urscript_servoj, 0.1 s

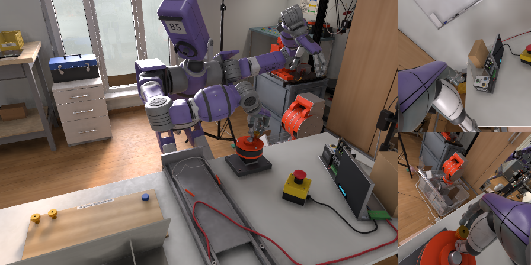R joints 125 15 -80 94 110 -68 -32, 430 121 133, 0 0 -100, -34 94 0, 29, tips 15 24 124, 24 68 125, 6 69 125, -10 40 66. L joints 154 82 -64 119 89 -115 51, 380 372 335, 0 0 -100, -94 -34 0, 96, tips 15 12 123, 21 -106 124, 4 -106 125, -13 -107 122. Torso joints 295. Base. Camera 1212 -469 688, -79 35 -50, 41 91 -1
servoj([2.1738, 0.2606, -1.3968, 1.6440, 1.9119, -1.1857, -0.5671]) # right
rq_move(177) # right
set_thumb([0.015, 0.024, 0.124]) # right
set_index([0.024, 0.068, 0.125]) # right
set_middle([0.006, 0.069, 0.125]) # right
set_ring([-0.010, 0.040, 0.066]) # right
servoj([2.6934, 1.4306, -1.1170, 2.0791, 1.5617, -2.0102, 0.8878]) # left
rq_move(0) # left
set_thumb([0.015, 0.012, 0.123]) # left
set_index([0.021, -0.106, 0.124]) # left
set_middle([0.004, -0.106, 0.125]) # left
set_ring([-0.013, -0.107, 0.122]) # left
set_torso([0.295])
set_base([0.000, 0.000, 0.0000])

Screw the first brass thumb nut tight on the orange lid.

servoj([2.1368, 0.1476, -1.3420, 1.4486, 2.0341, -1.4182, -0.9762]) # right
rq_move(205) # right
set_thumb([0.015, 0.032, 0.124]) # right
set_index([0.023, 0.061, 0.125]) # right
set_middle([0.006, 0.064, 0.125]) # right
servoj([2.6940, 1.4299, -1.1166, 2.0802, 1.5626, -2.0109, 0.8895]) # left
set_base([0.000, 0.000, 0.0002])
